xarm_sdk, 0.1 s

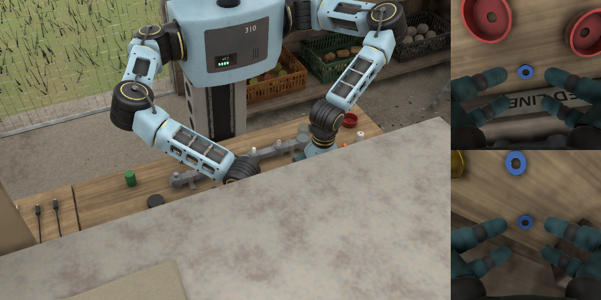R 559 -173 861, 0 0 -100, -53 85 0, 34, tips 19 -25 109, 19 25 110, -19 25 110, -19 -25 110. L 458 99 861, 1 0 -100, 20 98 0, 34, tips 19 25 109, 19 -25 110, -19 -25 110, -19 25 110. Base. Camera 1135 -413 1783, -67 24 -70, 36 93 -3
right.set_servo_cartesian([558.6, -173.2, 861.5, 180.0, -0.1, -147.8])
right.set_gripper_position(259)
right.move_thumb(18.6, -25.2, 109.4)
right.move_index(18.6, 25.1, 109.8)
right.move_middle(-18.6, 25.1, 109.8)
right.move_ring(-18.6, -25.1, 109.8)
left.set_servo_cartesian([458.5, 99.3, 861.2, 180.0, 0.3, 168.2])
left.set_gripper_position(261)
left.move_thumb(18.6, 25.2, 109.4)
left.move_index(18.6, -25.3, 109.7)
left.move_middle(-18.6, -25.3, 109.6)
left.move_ring(-18.6, 25.3, 109.6)
base.move(0.0, 0.0, 0.0)

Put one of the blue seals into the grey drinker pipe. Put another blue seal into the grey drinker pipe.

right.set_servo_cartesian([558.8, -172.9, 843.8, 180.0, -0.1, -147.8])
right.set_gripper_position(260)
right.move_thumb(18.6, -25.5, 109.5)
right.move_index(18.6, 25.4, 109.9)
right.move_middle(-18.6, 25.4, 109.9)
right.move_ring(-18.6, -25.4, 109.9)
left.set_servo_cartesian([457.1, 99.0, 843.6, 179.9, -0.2, 168.2])
left.move_thumb(18.6, 25.6, 109.5)
left.move_index(18.6, -25.0, 109.8)
left.move_middle(-18.6, -25.0, 109.8)
left.move_ring(-18.6, 25.0, 109.7)
base.move(-0.1, 0.1, 0.0)
